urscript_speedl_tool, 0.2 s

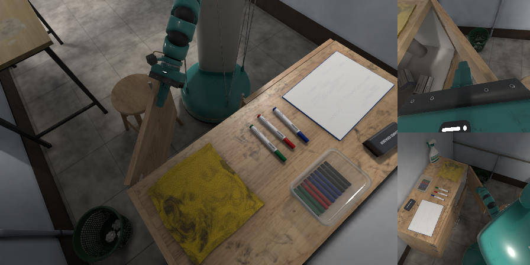R -167 561 385, -37 65 -66, -88 0 48, 0. Camera 876, -6 90 43, 100 6 0

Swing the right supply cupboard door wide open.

speedl(in_tool([0.022, 0.105, 0.032, -0.06, -0.01, 0.04]), a=5)
rq_move(255)
